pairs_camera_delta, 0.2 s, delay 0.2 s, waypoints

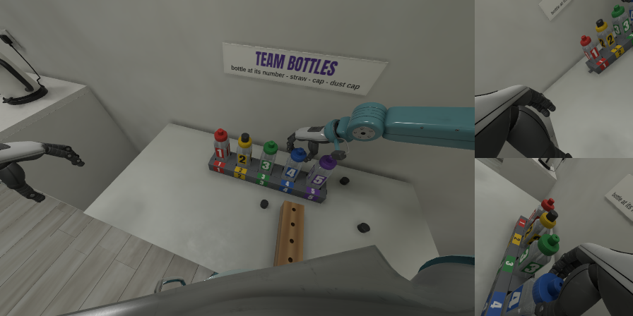R 216 -14 560, 0 62 78, -68 -58 46, 44, tips 14 16 124, 21 75 125, 3 75 125. L -428 48 379, 0 62 79, -26 76 -60, 85, tips 15 3 124, 21 -97 125, 4 -97 125. Base. Camera 620, 0 -62 -78

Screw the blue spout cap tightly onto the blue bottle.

R: position x=+0 y=-2 z=+1 rotation rx=-0.3 ry=+23.1 rz=+29.4 grip=-14 thumb thumb_x=+2 thumb_y=+26 thumb_z=-6 index index_x=-1 index_y=-16 index_z=-4 middle middle_x=+0 middle_y=-10 middle_z=-2 | L: position x=-1 y=-1 z=+0 grip=-1 thumb thumb_x=+0 thumb_y=+0 thumb_z=+0 index index_x=+0 index_y=+0 index_z=+0 middle middle_x=+0 middle_y=-1 middle_z=+0 | base forward=+0 left=+0 turn_left=+0.0
